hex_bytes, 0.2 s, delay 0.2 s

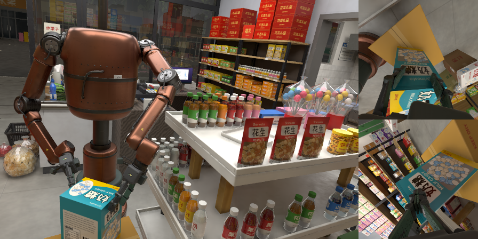R -404 674 939, 49 31 -82, 14 90 42, 0. L -182 665 857, -39 90 -19, -29 -32 -90, 80. Camera 1585, 3 30 95, 99 -12 0

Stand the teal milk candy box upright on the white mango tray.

7DC79C7DE8007FF800FF37E181D7A48008007FF6B8
